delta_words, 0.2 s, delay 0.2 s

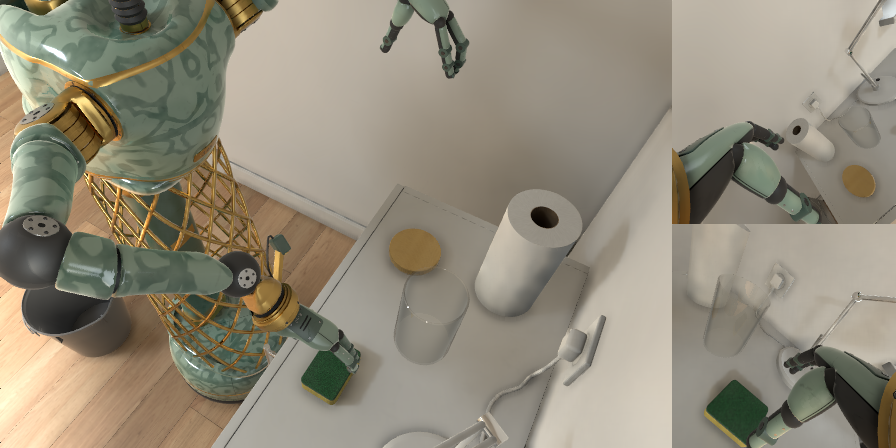R -18 704 294, 7 99 13, 85 0 -52, 81, tips 13 -10 103, 18 89 104, 3 90 105. L 111 423 586, 0 100 0, -85 0 52, 81, tips 13 10 103, 18 -89 104, 3 -89 105. Camera 848, 0 81 59, 100 0 0

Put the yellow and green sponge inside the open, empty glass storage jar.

R right 2 down 72 near 3 tipaway 1 tipright 1 L right 0
